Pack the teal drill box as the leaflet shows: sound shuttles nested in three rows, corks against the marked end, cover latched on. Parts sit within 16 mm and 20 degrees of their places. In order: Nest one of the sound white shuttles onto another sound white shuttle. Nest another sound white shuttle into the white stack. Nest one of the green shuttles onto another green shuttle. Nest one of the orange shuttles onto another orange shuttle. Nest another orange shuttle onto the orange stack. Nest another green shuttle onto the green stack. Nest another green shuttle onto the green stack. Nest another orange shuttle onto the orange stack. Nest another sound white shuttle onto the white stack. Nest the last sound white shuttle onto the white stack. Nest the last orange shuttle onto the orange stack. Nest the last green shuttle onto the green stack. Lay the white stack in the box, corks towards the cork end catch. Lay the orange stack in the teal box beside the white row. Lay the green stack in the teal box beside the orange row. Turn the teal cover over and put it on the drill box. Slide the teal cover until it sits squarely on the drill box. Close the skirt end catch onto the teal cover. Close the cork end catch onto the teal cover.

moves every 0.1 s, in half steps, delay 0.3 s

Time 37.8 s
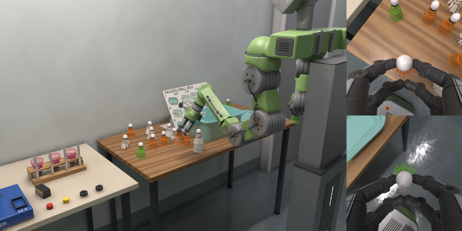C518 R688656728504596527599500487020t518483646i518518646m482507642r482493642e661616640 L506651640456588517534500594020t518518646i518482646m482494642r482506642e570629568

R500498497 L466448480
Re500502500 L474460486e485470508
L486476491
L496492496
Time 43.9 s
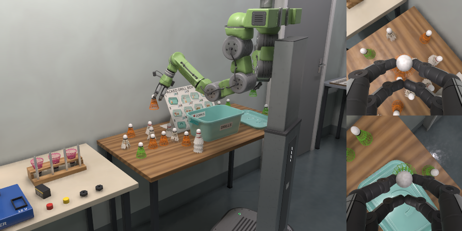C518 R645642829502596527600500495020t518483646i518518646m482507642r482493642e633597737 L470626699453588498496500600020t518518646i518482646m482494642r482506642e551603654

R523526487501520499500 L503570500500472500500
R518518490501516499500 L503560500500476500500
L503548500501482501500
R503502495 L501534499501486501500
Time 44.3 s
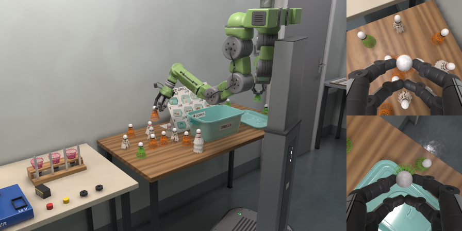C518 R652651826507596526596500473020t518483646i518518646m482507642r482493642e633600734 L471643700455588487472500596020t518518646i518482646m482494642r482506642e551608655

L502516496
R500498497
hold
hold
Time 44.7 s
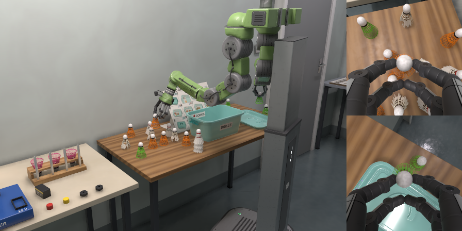C518 R654654825510596526594500466020t518483646i518518646m482507642r482493642e633601733 L471654700457588480459500591020t518518646i518482646m482494642r482506642e551611657

R522502504 L496502477
R545506511 L491508454
R560510516 L488514438
R564518518 L488522436
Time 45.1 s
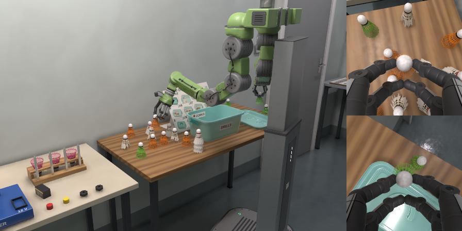C518 R654654825510596526594500466020t518483646i518518646m482507642r482493642e633601733 L471654700457588480458500591020t518518646i518482646m482494642r482506642e551611657

R552540513 L492542449
R532558506 L495560470
R514562501 L496560487500500500500
R503552500 L499552496
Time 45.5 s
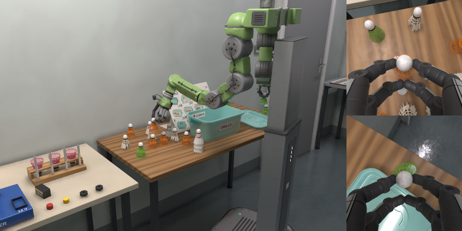C518 R665656829509596526594500466020t518483646i518518646m482507642r482493642e636601739 L469657689457588480458500591020t518518646i518482646m482494642r482506642e553613651

R499538499 L500538497
R499526496t500508497i500487496m500497499r500503499 L500526497t500491497i500512496m500503499r500497499
R500512494t500503499i500496499m500499500r500501500 L502512496t500497499i500504499m500501500r500499500
Rt500499500i500501500m500501500r500499500 Lt500501500i500499500m500499500r500501500
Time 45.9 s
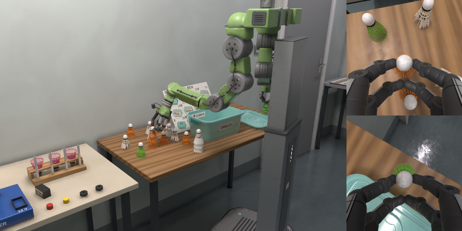C518 R669668830510596525594500466020t518483646i518518646m482507642r482493642e638604741 L468669686458588480458500591020t518518646i518482646m482494642r482506642e554616649

R500498497t500499500i500501500m500501500r500499500 Lt500501500i500499500m500499500r500501500
Rt500498500i500501500m500502500r500498500 Lt500502500i500499500m500498500r500502500
Rt500498500i500502500m500503500r500497500 Lt500502500i500498500m500497500r500503500
Rt500494500i500505500m500509501r500491501 Lt500506500i500494500m500491501r500509501
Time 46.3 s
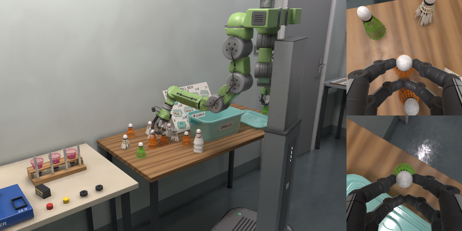C518 R669672830510596526594500466022t518482646i518519647m482507642r482493643e638606741 L468673685457588480458500591022t518519646i518480646m482493642r482507642e554617649

Rt500491500i500509500m500516503r500484503 Lt500508500i500491500m500484503r500516503
Rt500493500i500507499m500516503r500484503 Li500494500m500484504r500516504
Ri500504500m500512503r500488503 Lm500488503r500512503
Rr500493501 Li500499500
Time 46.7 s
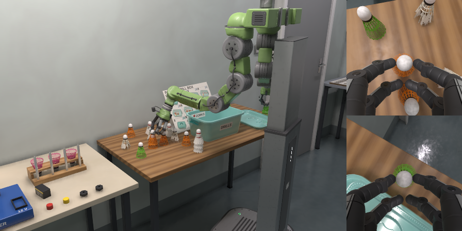C518 R669672830510596526594500466028t518478646i518522647m482511643r482489643e638606741 L468673686457588480458500591029t518522647i518478647m482489642r482511642e554617649

Rm500504501r500496501 Lm500496501r500504501
R500496497 L501496499
R499482496 L506482500
R496466496 L505466503
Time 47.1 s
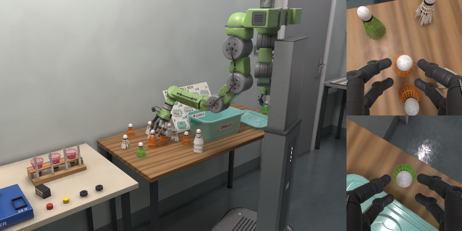C518 R669672830510596526594500466042t518471646i518529647m482527646r482473646e638606741 L468673685457588480458500591041t518529647i518472647m482473646r482527646e554617649

R484454501501496501500 L498456513501506501500
R468454510503492500500 L487458525500516503500
R443470527506486500500 L468474542498526507500
R421488544508482500500 L452490554500534508500
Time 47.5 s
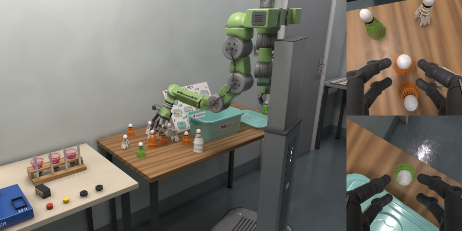C518 R669669829510596526594499466042t518471646i518529647m482529647r482471647e638605740 L469669686457588480458500591041t518529647i518471647m482471647r482529647e555616649

R411498550508480500500 L443498559501538510500
R412498552508478500500 L443500559502538511500
R412496552510478499500 L444500558501538513500
R412496549510478499500 L444498555501538513500
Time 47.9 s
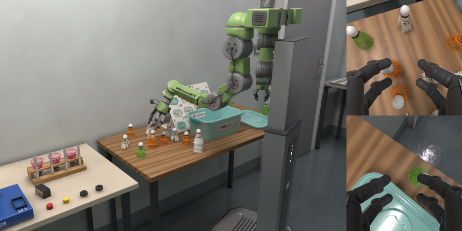C518 R658663835507595530597501475042t518471646i518529647m482529647r482471647e635603741 L462664695451586487474499597041t518529647i518471647m482471647r482529647e551615652

R412496549508478500500 L443498556502538511500
R412496549510478502500 L444498555502538511500
R412498549511478501500 L449498551501536510500
R414498547511478501500 L455498546502532509500
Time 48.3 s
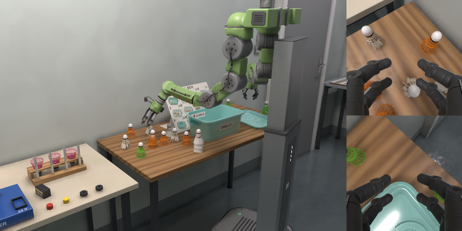C518 R638663847503593537600500490042t518471646i518529647m482529647r482471647e631603746 L450664708443582501501499600041t518529647i518471647m482471647r482529647e545613657

R422496545508480500500 L463498536501526507500
R433496539508482500500e478498536 L473500524503520506500e484490509
R444496531507486502500e481498527 L487498512e487490506
R458496522506490500500e485496522 L496498501501504501500e494494503
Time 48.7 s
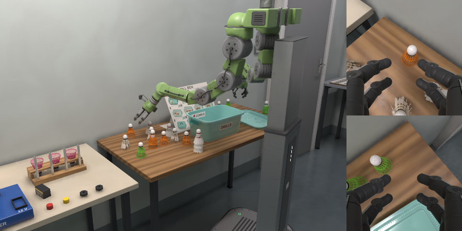C518 R620663858497590543600500506042t518471646i518529647m482529647r482471647e627602754 L439664720440578516526500597041t518529647i518471647m482471647r482529647e537610662

R478494511503494500500e491494514 Le497496503
hold
hold
R500498497501500501500
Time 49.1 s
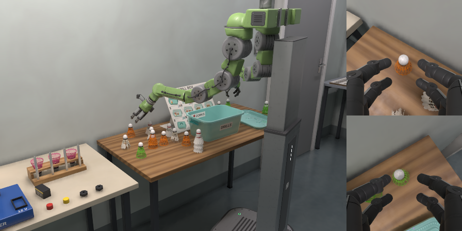C518 R607662866493589546599500516042t518471646i518529647m482529647r482471647e623601760 L435663724440577522534500594041t518529647i518471647m482471647r482529647e534608663

R500498497
R500502497 L500502497
R499516499 L494518500
R494534500 L486534502
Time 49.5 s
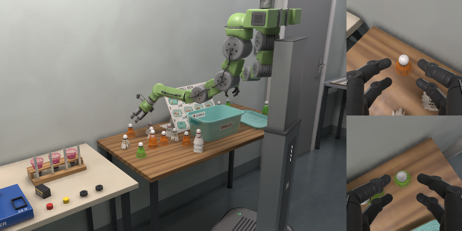C518 R606662866492588546598500517042t518471646i518529647m482529647r482471647e623601761 L435664724440577522534500594041t518529647i518471647m482471647r482529647e534608663

R491550502 L477548504
R493560504 L476556506
R495554507 L480554505
R497542505 L484544503
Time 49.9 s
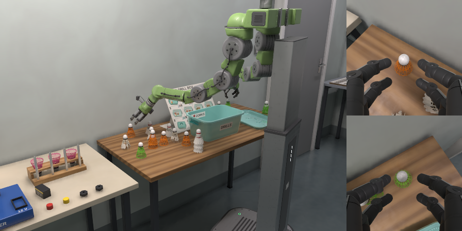C518 R606666866492588546598500517042t518471646i518529647m482529647r482471647e622601761 L434667724440577522534500594041t518529647i518471647m482471647r482529647e533607664

R500530503 L490530501
R501518501 L496518498
R501508499 L500508497
L502502496
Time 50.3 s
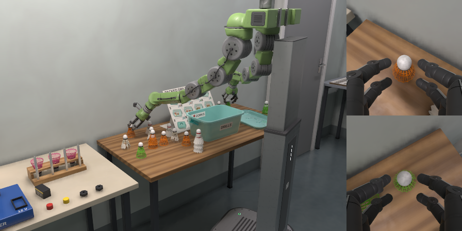C518 R604678868492589546598500517042t518471646i518529647m482529647r482471647e621602765 L429679726440577522534500594041t518529647i518471647m482471647r482529647e525603669

hold
Rt500502500i500497500m500497500r500503500 Lt500497500i500503500m500503500r500497500
Rt500508500i500491500m500492500r500509500 Lt500492500i500509500m500509500r500491500
Rt500511500i500487500m500488500r500512500 Lt500488500i500512500m500513500r500487500
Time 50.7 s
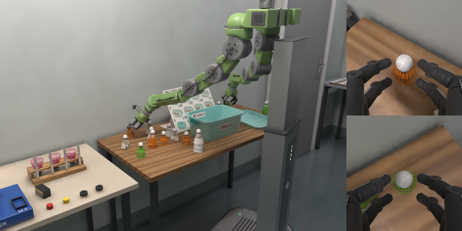C518 R604681869492588546598500517042t518471646i518529647m482529647r482471647e621602766 L428682726440577522534500594041t518529647i518471647m482471647r482529647e523601670

Rt500511500i500488500m500488500r500512500 Lt500491500i500509500m500509500r500491500
Rt500503499i500494498m500495498r500505498 Lt500496499i500506498m500507498r500493498
Rt500506497i500489495m500491496r500509496 Lt500493497i500512496m500510496r500490496
Rt500510495i500483492m500487494r500513494 Lt500489495i500518493m500515494r500485494
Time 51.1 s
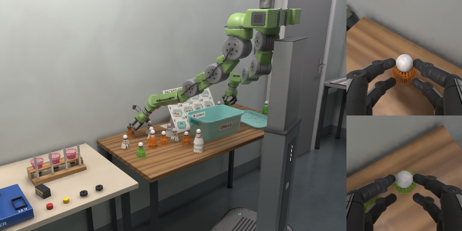C518 R604681869492588546598500517024t518480646i518520647m482520647r482480647e621602766 L428682726440577522534500594024t518520647i518480647m482480647r482520647e523601670

Rt500511496i500485494 Li500516494m500512495r500488495
R500494497t500512496i500485494r500508497 L500494497t500488496i500517494m500508497r500492497
R502480496i500485495m500496499r500504499 L502480496
R505464493500502500500 L504464496500498500500
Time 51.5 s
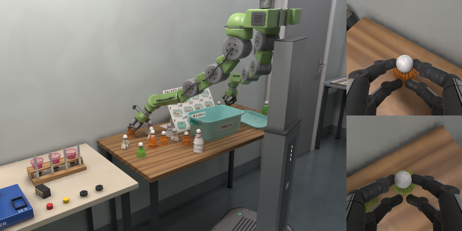C518 R604681869492588546598500517020t518481646i518517646m482508642r482492642e621602766 L428682726440577522534500594020t518518646i518482646m482493643r482507643e523601670

R521454481500510500500 L515452492500490500500
R539454465500520500500 L529444487500480500500
R558456451500528500500 L546440483500472500500
R570458440500534500500 L556438479500466500500
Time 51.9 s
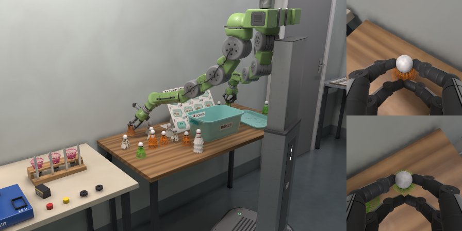C518 R605676868492588546599500516020t518482646i518518646m482507642r482494642e621602765 L428677726439577521533500594020t518518646i518482646m482494642r482506642e525602669

R577458436500538500500i500483494 L565442477500462500500
R577458436499538499500 L569450476500462500500
R576458438499538499500 L572458476499462501500
R577458436499538499500e513504448 L575464473497462500500
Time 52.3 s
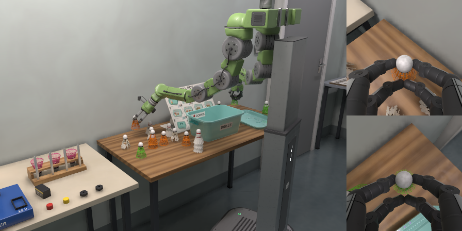C518 R618667858502588547600501495020t518482646i518518646m482507642r482494642e625605753 L438665722437577509513499599020t518518646i518482646m482494642r482506642e535607666

R577458436500538500500 L577468472499460499500
R577458436499536499500 L577472472500460500500
R571462442499534499500 L571476474499464501500e525506501
R561466448499530499500 L562478477497470500500e520504504
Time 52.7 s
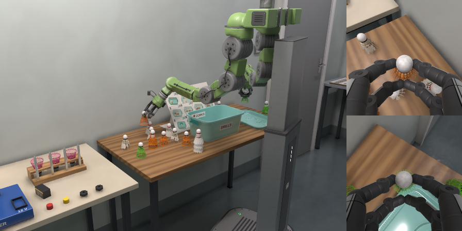C518 R634658845514588545595501469020t518482646i518518646m482507642r482494642e628605741 L454656717436577492487499599020t518518646i518482646m482494642r482506642e544610664

R549474459499524499500 L551482482499476499500
R537478470499520499500 L539488487499480499500
R521488481 L522494491
hold
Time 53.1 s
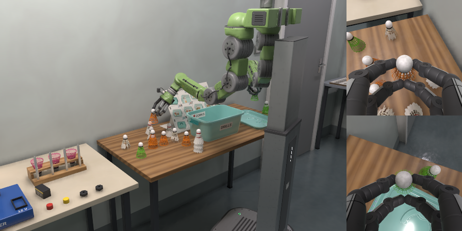C518 R648651833524588541586501449020t518482646i518518646m482507642r482494642e630605732 L468651711439576478464499593020t518518646i518482646m482494642r482506642e551611663

L500500497499498499500
hold
hold
R524500497 L497502473
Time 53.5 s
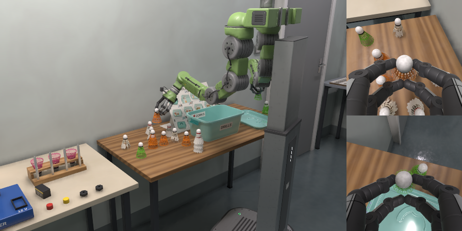C518 R652649830527588538582500443020t518482646i518518646m482507642r482494642e630604730 L472650710441577473458500591020t518518646i518482646m482494642r482506642e552610664

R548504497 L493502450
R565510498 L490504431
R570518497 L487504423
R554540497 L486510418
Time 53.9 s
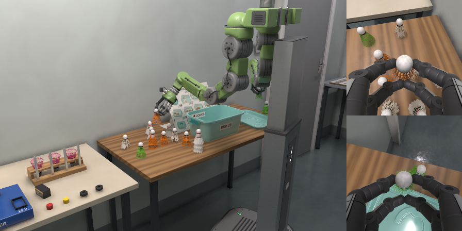C518 R655650831527588538582500443020t518482646i518518646m482507642r482494642e630604730 L471650707442577473458500591020t518518646i518482646m482494642r482506642e552611663

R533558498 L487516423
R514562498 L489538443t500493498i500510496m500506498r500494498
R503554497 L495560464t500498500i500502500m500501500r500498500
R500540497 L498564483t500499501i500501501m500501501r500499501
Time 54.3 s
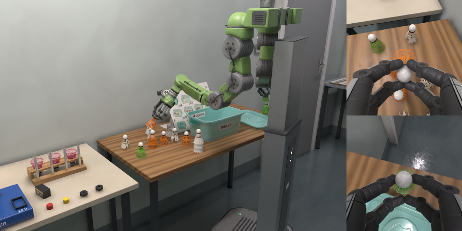C518 R667656830526589538582500443020t518482646i518518646m482507642r482494642e633605732 L469652692442577473458500591000t518509643i518493643m482495642r482505642e556614653

R500526497 L500554494t500500501i500499501m500500501r500500501
R500512497 L501538499t500501501i500499501m500499501r500501501
Rt500508498i500487496m500497499r500503499 L503526497i500498501
Rt500503500i500496499m500499500r500501500 L502514496t500506501i500494502m500494501r500506501
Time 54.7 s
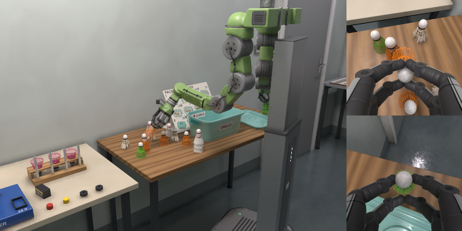C518 R668667831527588538582500443020t518482646i518518646m482507642r482494642e633608732 L467664685442577473458500591000t519509644i518494643m482493644r482507644e558617648

Rt500499500i500501500m500501500r500499500 L500504497t500514502i500485502m500485502r500514502
R500498497t500499499i500501500m500501500r500499500 Lt500518501i500480502m500480502r500520502
Rt500498499i500502500m500502500r500498500 Lt499515500r500518501
Rt500498500i500502500m500503500r500497500 Lt499510500r500514501
